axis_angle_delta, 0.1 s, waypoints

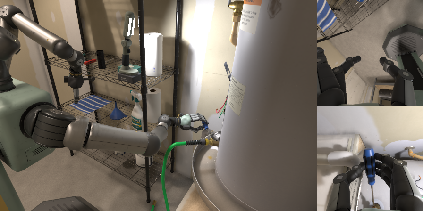R 780 -480 687, 63 -77 -14, 13 -7 99, 18, tips 0 -19 144, 23 17 146, 0 17 146, -23 17 146. L 382 106 866, 1 32 -95, -55 -79 -27, 45, tips 0 33 145, 23 -103 129, 0 -30 146, -23 -101 131. Camera -194 -815 1355, 73 49 -48, 55 -83 0

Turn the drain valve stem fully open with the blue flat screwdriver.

right position: -0.5 -0.3 0.0; rotation: 0.14 0.99 0.00 0.6; gripper: 0.4; thumb: 0.0 2.9 -1.5; index: 0.0 -1.5 -0.6; middle: 0.0 -1.6 -0.6; ring: 0.0 -1.6 -0.6
left position: 0.0 0.0 0.0; rotation: -0.80 -0.60 -0.07 0.2; gripper: 4.5; thumb: 0.0 0.0 0.0; index: 0.0 0.0 0.1; middle: 0.0 0.0 0.0; ring: 0.0 -0.3 -0.2
